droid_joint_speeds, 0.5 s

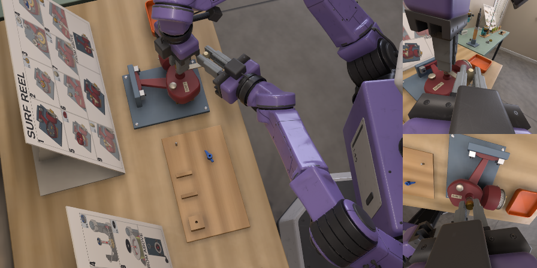R joints 137 42 67 80 72 134 134, 512 -256 119, 0 0 -100, 53 -85 0, 17. L joints 142 -4 68 101 -139 -39 131, 452 -266 122, 63 -76 -17, -77 -64 0, 16. Torso joints 465. Base. Camera 491 477 1321, -1 -42 -91, -100 8 -3

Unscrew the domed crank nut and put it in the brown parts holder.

[0.09, -0.03, -0.14, 0.00, 0.15, -0.10, -2.05, 1.00, 0.00, 0.00, 0.00, 0.00, 0.00, 0.00, 0.00, 1.00, 0.000, 0.000, 0.000, 0.000]
